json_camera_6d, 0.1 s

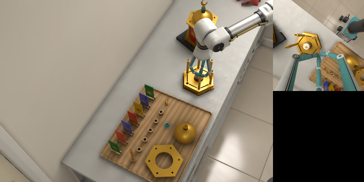R 300 -81 1548, 9 55 83, -41 78 -48, 1, tips 0 -5 199, 8 4 199, -5 4 199. Base. Camera 2274, -8 -55 -83
{"arm": {"position": [0.300, -0.081, 1.548], "rotation": [0.910, 0.295, -0.292, -0.406, 0.781, -0.475], "gripper": 0.001, "thumb": [0.000, -0.005, 0.199], "index": [0.008, 0.004, 0.199], "middle": [-0.005, 0.004, 0.199]}, "base": [0.000, 0.000, 0.000]}

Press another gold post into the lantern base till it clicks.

{"arm": {"position": [0.301, -0.078, 1.551], "rotation": [0.910, 0.295, -0.291, -0.406, 0.780, -0.476], "gripper": 0.000, "thumb": [0.000, 0.002, 0.196], "index": [-0.006, -0.002, 0.193], "middle": [0.008, -0.002, 0.194]}, "base": [0.000, 0.000, 0.000]}
